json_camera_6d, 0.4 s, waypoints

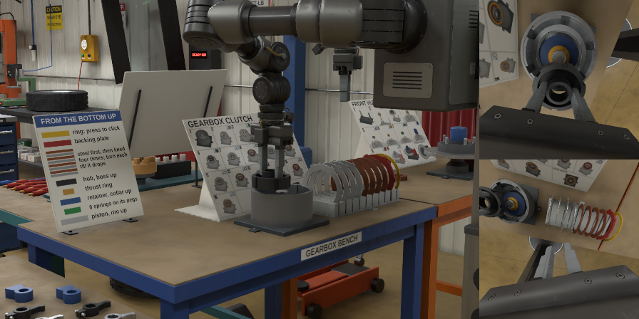R 290 -171 1855, 1 99 15, 34 -15 93, 22. L 80 31 1717, 0 99 15, 66 12 -74, 46. Camera 1268, 0 -99 -16
{"right": {"position": [0.290, -0.171, 1.855], "rotation": [-0.941, -0.041, 0.335, 0.338, -0.146, 0.930], "gripper": 0.022}, "left": {"position": [0.080, 0.031, 1.717], "rotation": [0.754, -0.102, 0.649, 0.657, 0.115, -0.745], "gripper": 0.046}}

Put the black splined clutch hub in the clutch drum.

{"right": {"position": [0.233, -0.020, 1.871], "rotation": [-0.716, -0.112, 0.689, 0.698, -0.112, 0.707], "gripper": 0.022}, "left": {"position": [0.110, 0.028, 1.759], "rotation": [0.737, -0.106, 0.667, 0.676, 0.114, -0.728], "gripper": 0.036}}
